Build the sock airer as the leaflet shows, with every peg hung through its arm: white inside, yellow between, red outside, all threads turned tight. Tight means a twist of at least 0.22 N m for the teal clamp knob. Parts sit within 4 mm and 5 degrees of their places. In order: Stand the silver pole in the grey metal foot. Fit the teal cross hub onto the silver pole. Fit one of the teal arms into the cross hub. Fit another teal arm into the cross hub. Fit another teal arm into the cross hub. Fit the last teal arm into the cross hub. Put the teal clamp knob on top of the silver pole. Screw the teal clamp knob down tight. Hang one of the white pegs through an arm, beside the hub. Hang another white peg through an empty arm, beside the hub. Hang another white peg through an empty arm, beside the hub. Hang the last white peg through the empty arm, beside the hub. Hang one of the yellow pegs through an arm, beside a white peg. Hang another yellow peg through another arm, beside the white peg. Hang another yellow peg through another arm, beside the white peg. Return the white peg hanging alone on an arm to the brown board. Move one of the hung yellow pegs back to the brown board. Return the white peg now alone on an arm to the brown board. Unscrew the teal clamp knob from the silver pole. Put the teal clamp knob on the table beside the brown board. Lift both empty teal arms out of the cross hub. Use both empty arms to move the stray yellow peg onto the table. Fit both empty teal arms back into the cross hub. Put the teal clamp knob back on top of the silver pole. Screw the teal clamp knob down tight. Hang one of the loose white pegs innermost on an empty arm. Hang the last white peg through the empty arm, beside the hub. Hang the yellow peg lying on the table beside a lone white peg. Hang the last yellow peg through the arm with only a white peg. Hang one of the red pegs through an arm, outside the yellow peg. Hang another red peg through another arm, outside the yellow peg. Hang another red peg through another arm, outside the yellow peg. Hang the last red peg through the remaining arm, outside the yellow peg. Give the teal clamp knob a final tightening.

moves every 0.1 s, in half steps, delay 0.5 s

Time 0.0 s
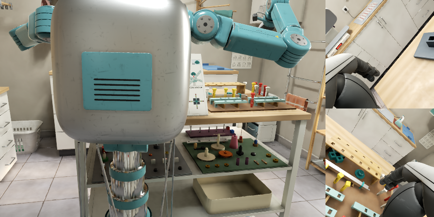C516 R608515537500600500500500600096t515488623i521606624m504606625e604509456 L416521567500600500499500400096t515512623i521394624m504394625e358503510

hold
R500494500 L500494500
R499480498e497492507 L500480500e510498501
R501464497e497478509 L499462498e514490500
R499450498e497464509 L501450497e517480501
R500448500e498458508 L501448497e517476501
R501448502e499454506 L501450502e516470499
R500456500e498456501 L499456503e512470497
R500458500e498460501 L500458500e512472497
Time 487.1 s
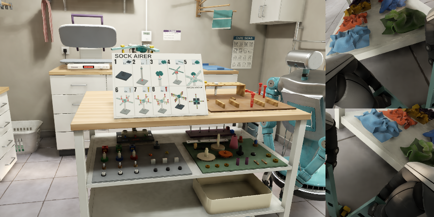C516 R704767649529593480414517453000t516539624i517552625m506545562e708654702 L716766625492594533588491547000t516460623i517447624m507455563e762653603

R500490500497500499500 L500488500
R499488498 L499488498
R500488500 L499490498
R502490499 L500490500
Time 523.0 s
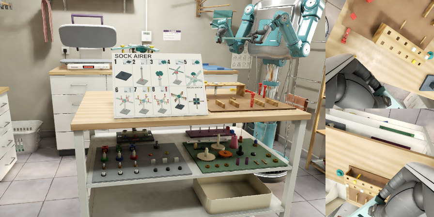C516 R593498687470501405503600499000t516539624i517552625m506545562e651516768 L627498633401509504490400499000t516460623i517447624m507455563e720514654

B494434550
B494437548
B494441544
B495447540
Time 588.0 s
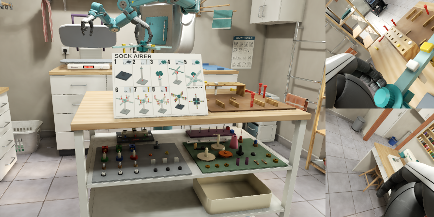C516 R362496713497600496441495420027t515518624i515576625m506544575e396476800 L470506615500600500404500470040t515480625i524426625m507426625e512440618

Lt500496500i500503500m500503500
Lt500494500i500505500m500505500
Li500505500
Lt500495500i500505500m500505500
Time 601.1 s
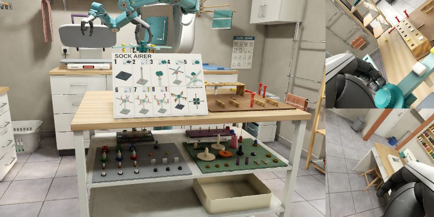C516 R362496713497600496441495420027t515518624i515576625m506544575e396476800 L471506616500600500412500452047t515484625i524422625m506422625e513441617

L501498502500386500500
Re501496502 L501500502501388502500e607480491
L501500502499388503500
L500500500499390503500
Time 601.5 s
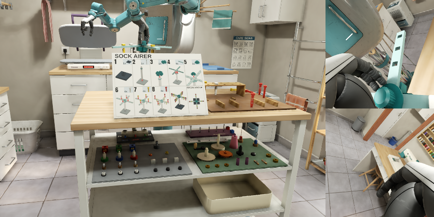C516 R362496713497600496441495420027t515518624i515576625m506544575e396476800 L471506616500600500473500404047t515484625i524422625m506422625e523443613

L500498500499402503500e567460510
L499498503501414502500
L499500503500424500500
L499500503500438500500
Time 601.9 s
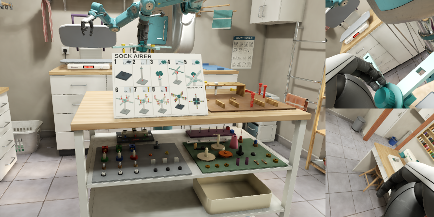C516 R362496713497600496441495420027t515518624i515576625m506544575e396476800 L471506616501600500553499415047t515484625i524422625m506422625e544441609

L498498501499450503500
L501500502501454502500e481444515
L502500503502456499500e496480505
L499500503502452499500e514524493
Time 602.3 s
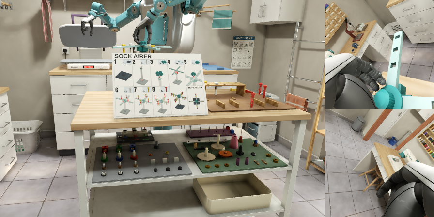C516 R362496713497600496441495420027t515518624i515576625m506544575e396476800 L471506616501600500595499468047t515484625i524422625m506422625e558433611

L500502500500436500500e520564484
L501500497498416501500e505570482
L499498496498400501500
L498498497498392501500
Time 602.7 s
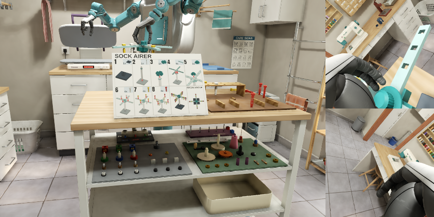C516 R362496713497600496441495420027t515518624i515576625m506544575e396476800 L471506616500600500600500505047t515484625i524422625m506422625e556420614

L497498499498388501500e401502496
L497500499500386500500t500497500i500501500
L498500501499396498500t500493500i500505500m500505500
L501502502499410498500e412508513
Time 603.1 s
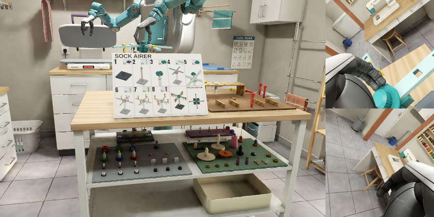C516 R362496713497600496441495420027t515518624i515576625m506544575e396476800 L471506616501600501585499553047t515484625i524422625m506422625e558429612

L501502502499428498500t500494500i500505500m500505500
L501500502501448497500t500495500i500505500m500505500
L501500502501468497500t500495500i500505500m500505500
L500500500500486500500t500495500i500505500m500505500
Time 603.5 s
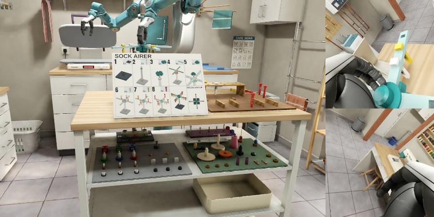C516 R362496713497600496441495420027t515518624i515576625m506544575e396475800 L470506616499600501521500598046t515483625i524422625m506422625e541432610

Lt500495500i500505500m500505500
Lt500500499i499500500m500505500
L500502500500510500500m500505500
L500502500500526500500t501494498i499503499m500501499
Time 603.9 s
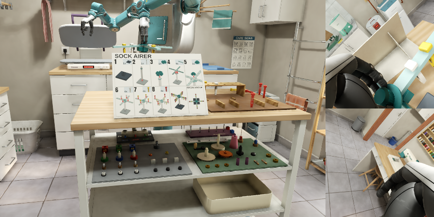C516 R362496713497600496441495420027t515518624i515576625m506544575e396476800 L471506616500600500474500597032t515476625i524429625m506428625e527434613

L500500500500546500500t501488498i500506499m500501499
L500500500500564500500e548488492
L500500500500582500500m500502499
L500500500502598499500t500489498i499508499m500504499e594486490
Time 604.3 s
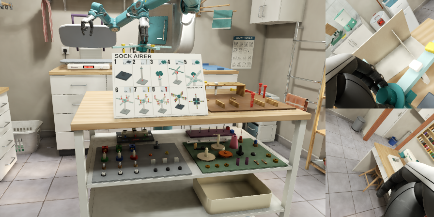C516 R362496713497600496441495420027t515518624i515576625m506544575e396476800 L471506616500600500471500596027t515475625i524431626m506434626e526435613

L502500499502608499500t500489497i499508498
L500500500500612500500t500488497i499509498e602498501
L500500500501606502500t500486496m500505498
L501502502501594502500e557486510
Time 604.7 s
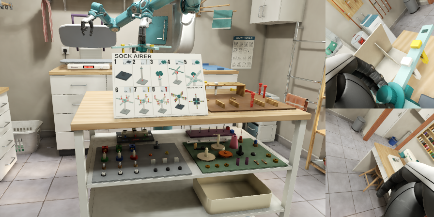C516 R362496713497600496441495420027t515518624i515576625m506544575e396476800 L470506616500600500509500600025t516472624i524431626m506433625e533433611

L501502502503584501500
L500500500502574499500e504464509
L498500497501564502500e498482504
L498500497498556501500e505516497
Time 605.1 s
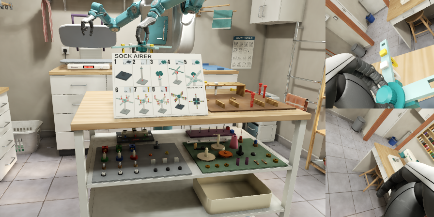C516 R362496713497600496441495420027t515518624i515576625m506544575e396476800 L471506616501600500576500565025t515472625i524432626m506434625e552432610

L499500498498556501500e511550491
L502500499500564500500
L502500499500572500500
L499500503500578500500
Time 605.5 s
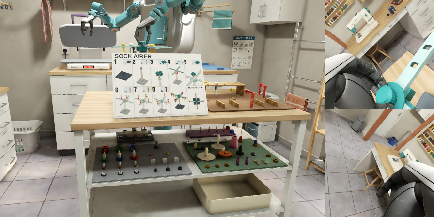C516 R362496713497600496441495420027t515518624i515576625m506544575e396476800 L471506616501600500599499513024t515472624i524432626m506434625e560427612

L499500503500590500500
L499500503500604500500e422528492
L498500501500612500500
L498500501500614500500
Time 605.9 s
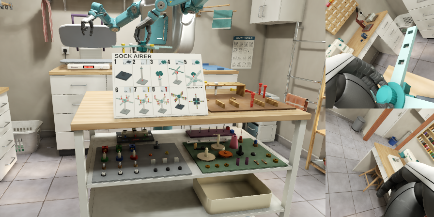C516 R362496713497600496441495420027t515518624i515576625m506544575e396476800 L471506615500600500595500470024t515472624i524432626m506434625e561434611

L500500500500614500500e392508512
L500500500499612498500i498509498
L500498500497600499500
L500498500497584499500
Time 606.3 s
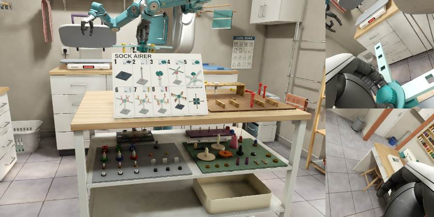C516 R362496713497600496441495420027t515518624i515576625m506544575e396475800 L471506616500600500555500417024t515472624i524432626m506434625e551443609

L502500499497564499500e453488517
L502500499497548499500t501489497i499508498m500503499
L502498499497526499500t500496499i500503499m500501499
Lt500501500i500499500m500499500
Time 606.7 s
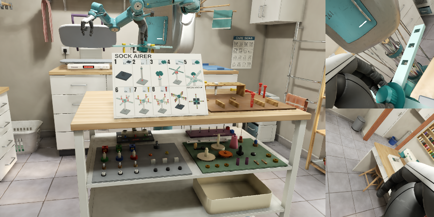C516 R362496713497600496441495420027t515518624i515576625m506544575e396476800 L470506616500600501478501402024t515472624i524431626m506434625e529445611

hold
Lt500501500i500498500m500498500
L500500500t500502500i500498500m500497500
Lt500506500i500495500m500494500
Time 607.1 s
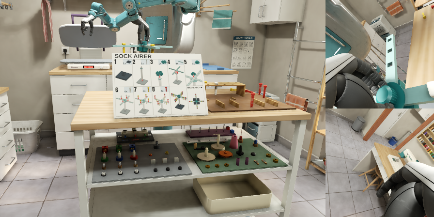C516 R362496713497600496441495420027t515518624i515576625m506544575e396476800 L470506616500600501440500420025t516472624i523431626m506434625e519445614

Lt499511500i500491500m500490501
Li500494500
Lt500506500i500497499m500495500
hold
hold
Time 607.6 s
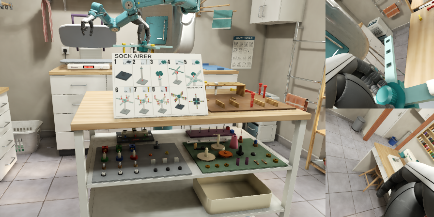C516 R362496713497600496441495420027t515518624i515576625m506544575e396476800 L471506616500600500439500421030t516475625i524428626m506431625e518444615

L500500500500486500500
L500500500500468500500
L500502500500446500500
L502502499500430500500
L502500499500416500500e566500480
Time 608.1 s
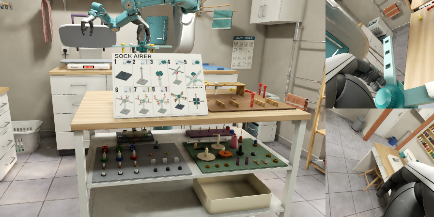C516 R362496713497600496441495420027t515518624i515576625m506544575e396476800 L471506616500600500439500421048t515485625i524422625m506422625e518444615

L502500499500410500500
L500498500501406502500e588494484
L500498500501404502500
L500500500501404502500e589484496
